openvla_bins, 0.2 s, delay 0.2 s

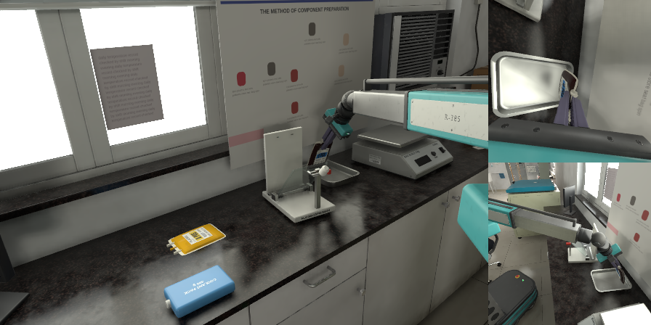R 343 -73 1472, -23 60 77, -44 -77 47, 5. Camera 612, -7 -93 -35

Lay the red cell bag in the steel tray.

138 148 118 141 124 135 9
